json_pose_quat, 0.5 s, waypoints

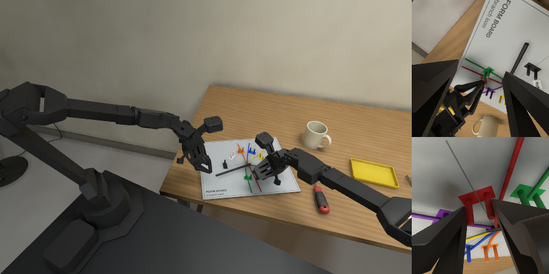R 419 77 836, 26 39 -88, -83 56 0, 23. L 277 225 949, 17 -47 -86, 75 63 -20, 40. Camera -133 36 1511, 65 31 -69, 44 -90 0
{"right": {"position": [0.419, 0.077, 0.836], "rotation": [0.213, -0.457, 0.856, 0.116], "gripper": 0.023}, "left": {"position": [0.277, 0.225, 0.949], "rotation": [0.178, 0.386, 0.885, -0.190], "gripper": 0.040}}

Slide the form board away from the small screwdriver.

{"right": {"position": [0.435, 0.096, 0.835], "rotation": [0.212, -0.456, 0.856, 0.115], "gripper": 0.012}, "left": {"position": [0.278, 0.225, 0.949], "rotation": [0.184, 0.382, 0.885, -0.192]}}
